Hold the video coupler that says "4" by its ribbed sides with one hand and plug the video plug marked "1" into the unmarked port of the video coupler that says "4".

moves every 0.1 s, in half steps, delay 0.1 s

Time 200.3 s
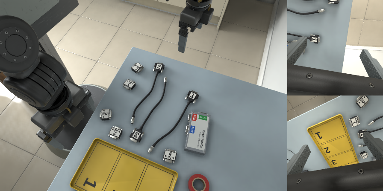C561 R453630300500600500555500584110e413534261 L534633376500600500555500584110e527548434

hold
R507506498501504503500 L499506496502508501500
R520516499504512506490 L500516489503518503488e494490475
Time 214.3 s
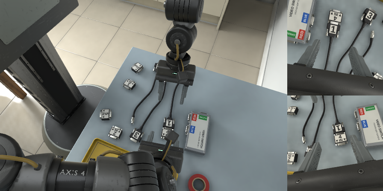C561 R510659303516567572598500479060e437589266 L517659333490591459403500522060e529564415

hold
hold
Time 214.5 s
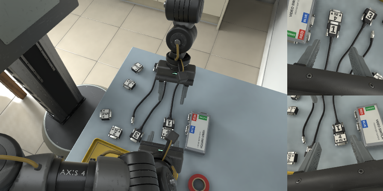C561 R510659303516567572598500479060e437589266 L517660333490591459403500522060e529564415

hold
hold
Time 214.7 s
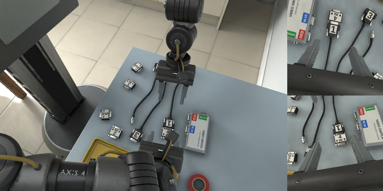C561 R510659303516567572598500479060e437589266 L517660333490591459403500522060e529564415

done
